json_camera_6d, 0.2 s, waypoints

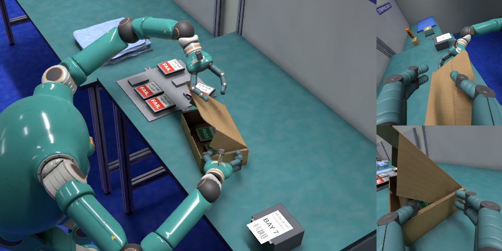R 125 94 1754, 28 -43 86, 96 22 -20, 62, tips 0 -41 146, 12 39 147, -12 38 147. L 83 -105 1711, 42 89 -16, -91 42 -3, 42, tips 0 30 146, 12 -29 146, -12 -29 147. Base. Camera 1327, 2 -74 -67
{"right": {"position": [0.125, 0.094, 1.754], "rotation": [0.103, -0.877, -0.469, 0.955, 0.219, -0.200], "gripper": 0.062, "thumb": [0.000, -0.041, 0.146], "index": [0.012, 0.039, 0.147], "middle": [-0.012, 0.038, 0.147]}, "left": {"position": [0.083, -0.105, 1.711], "rotation": [-0.043, -0.156, -0.987, -0.908, 0.419, -0.026], "gripper": 0.042, "thumb": [0.000, 0.030, 0.146], "index": [0.012, -0.029, 0.146], "middle": [-0.012, -0.029, 0.147]}, "base": [0.000, 0.000, 0.000]}

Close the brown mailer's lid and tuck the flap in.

{"right": {"position": [0.128, 0.098, 1.759], "rotation": [0.103, -0.877, -0.469, 0.955, 0.219, -0.200], "gripper": 0.063, "thumb": [0.000, -0.041, 0.145], "index": [0.012, 0.038, 0.146], "middle": [-0.012, 0.039, 0.147]}, "left": {"position": [0.076, -0.100, 1.715], "rotation": [-0.043, -0.156, -0.987, -0.908, 0.419, -0.027], "gripper": 0.042, "thumb": [0.000, 0.030, 0.146], "index": [0.012, -0.029, 0.147], "middle": [-0.012, -0.029, 0.147]}, "base": [0.000, 0.000, 0.000]}
